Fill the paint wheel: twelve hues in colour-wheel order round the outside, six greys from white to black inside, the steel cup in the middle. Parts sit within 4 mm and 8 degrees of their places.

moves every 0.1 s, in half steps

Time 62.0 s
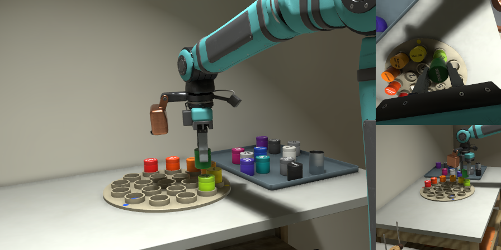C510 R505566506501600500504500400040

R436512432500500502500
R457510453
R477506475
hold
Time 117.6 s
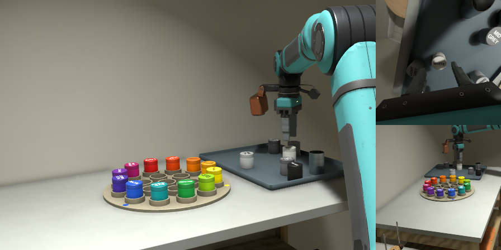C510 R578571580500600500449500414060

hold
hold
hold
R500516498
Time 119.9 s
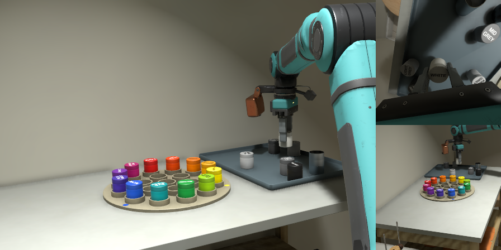C510 R572570577500600500449500414040

R390454457
R377474453
R375490449
R373494448
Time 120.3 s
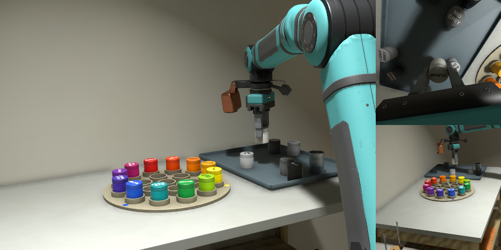C510 R552566569501600500449500414040

R373496448
R371498448
R371496448
R371496448
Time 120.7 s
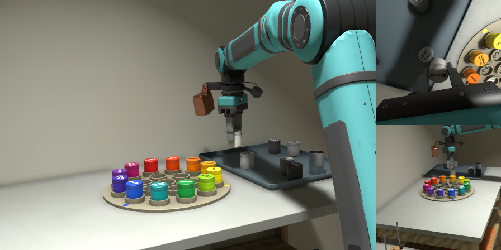C510 R530566561501600500449500414040

R373496448
R373498448
R373498448
R373498448
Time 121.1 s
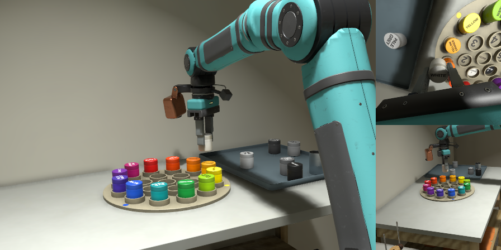C510 R507566552501600500449500414040

R373498448
R375500449
R379506453
R390510457
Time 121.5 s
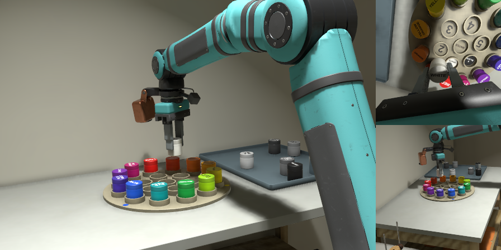C510 R486567544501600500449500414040

R414512465
R441508474
R471504486
hold
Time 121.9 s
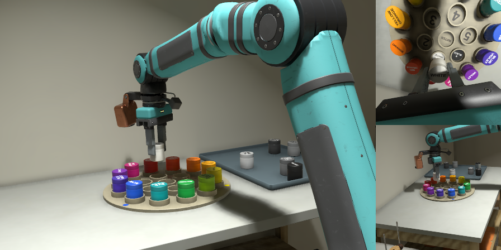C510 R476569540500600500449500414040

R498498498
hold
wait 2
R502498500
R504498500
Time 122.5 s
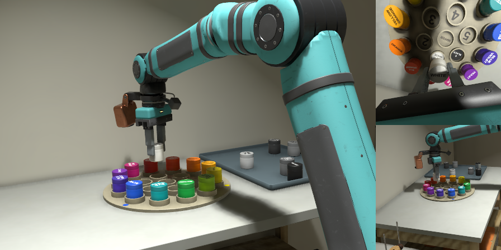C510 R476569540500600500449500414040

hold
hold
hold
R504516498
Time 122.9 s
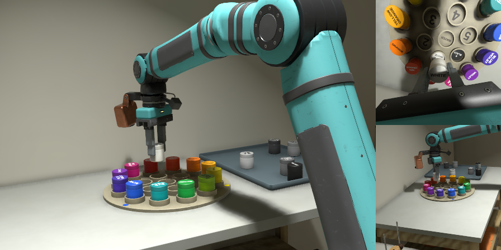C510 R476569540500600500449500414040

R504534498
R504554498
R502558498
R502552498
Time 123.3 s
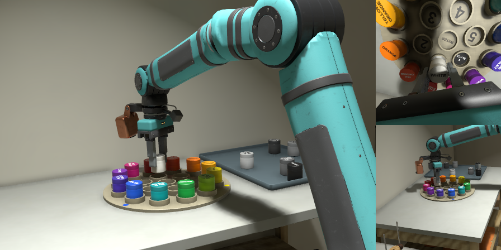C510 R476578540500600499449500414040

R502540498
R502526498
R500516498
R500506500
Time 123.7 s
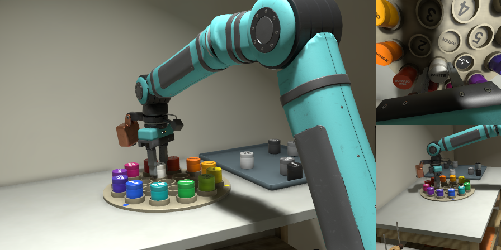C510 R476583540500600500449500414040

hold
hold
R502498498502500500512
R502494498
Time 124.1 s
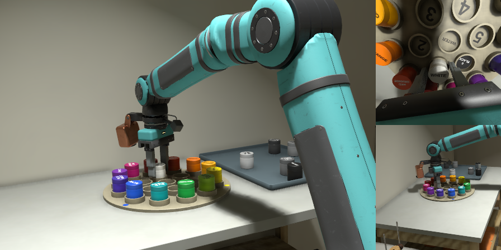C510 R476583540500600500449500414052

R502484498
R502466498
R504436500
R514410505
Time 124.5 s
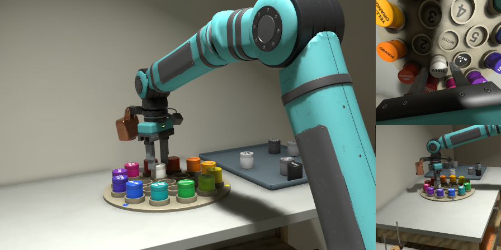C510 R476577540500600500449500414052

R543406515
R576418529500500500508
R606446540
R622470545
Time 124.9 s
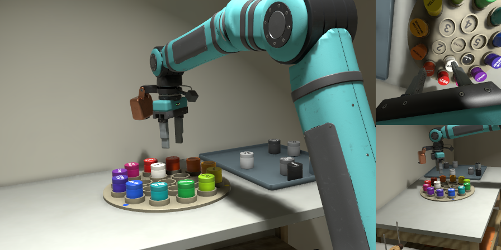C510 R489564545500600500449500414060

R627488548
R629496548
R627498548
R627498548
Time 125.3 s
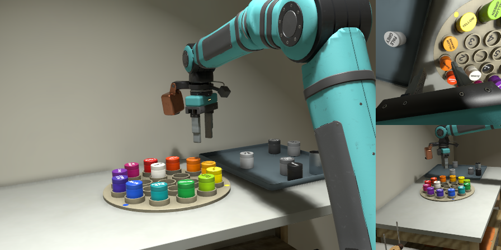C510 R511564554500600500449500414060

R627502550
R625510548
R618524545
R606532538
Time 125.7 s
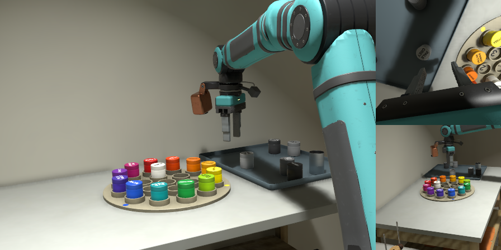C510 R533566563500600500449500414060

R580532529
R555526519
R527514510
hold
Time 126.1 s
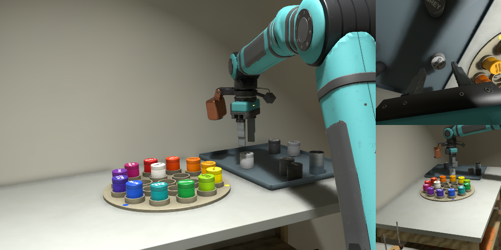C510 R542571566500600500449500414060

hold
R498496498500500500500
hold
R498500498
R500516496
R500534496
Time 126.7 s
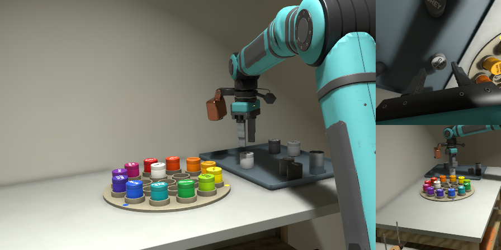C510 R542572566500600500449500414060

R500552496
R498558498
R498550498
R498536498
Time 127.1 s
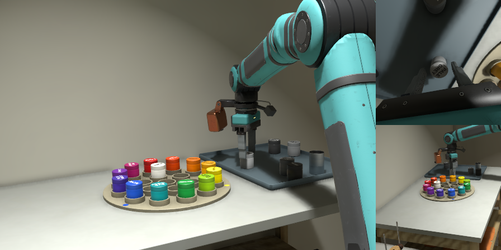C510 R542581566500600500449500414060

R500520498
R500510498500500500476
R500504498
hold
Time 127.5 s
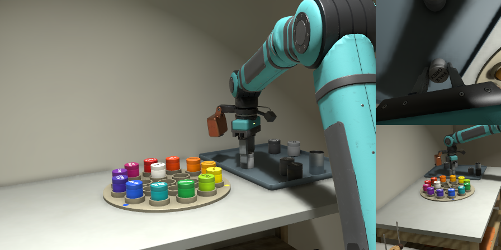C510 R542584566500600500449500414040

hold
R498488498500500500493
R498472496
R494440496
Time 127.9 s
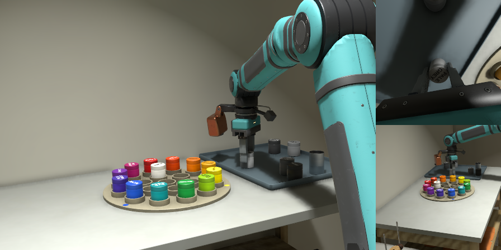C510 R542583566500600500449500414040

R486414491
R461408478
R432420460
R405446446
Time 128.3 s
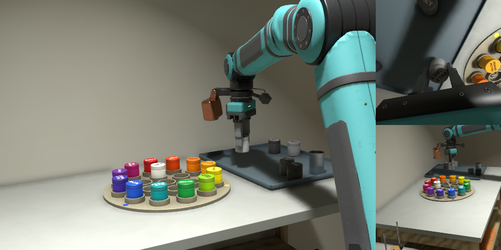C510 R537569563500600500449500414040

R394470438
R388488435
R386494435
R384500435
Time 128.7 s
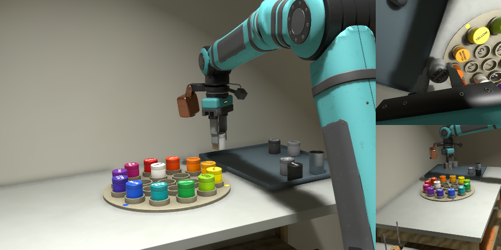C510 R518566553500600500449500414040

R386504435
R392506437
R403508444
R426510458
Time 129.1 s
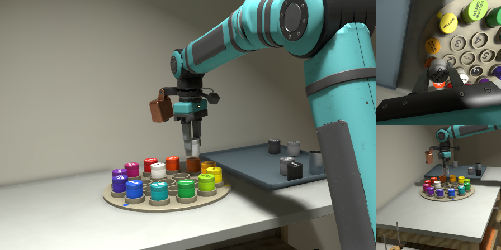C510 R499567542500600500449500414040

R450510471
R475504484
hold
hold
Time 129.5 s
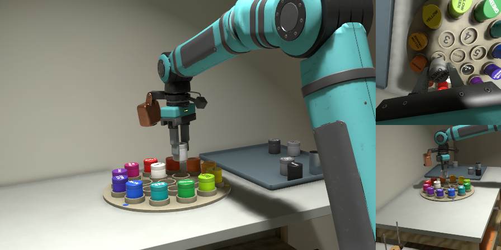C510 R492569539500600500449500414040

hold
R500516498
R500534498
R500554496
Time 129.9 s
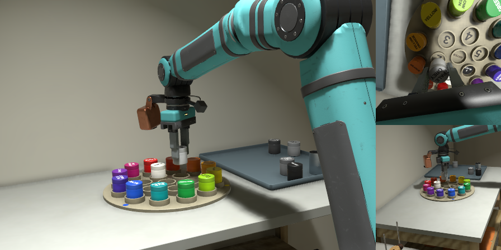C510 R492572539500600500449500414040

R500560498
R500552498
R502542498
R502526498
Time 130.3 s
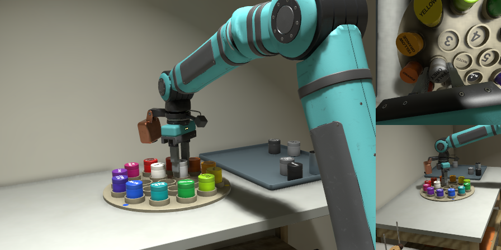C510 R492582538500600500449500414040

R502516498
hold
hold
hold
R500498498500500500512
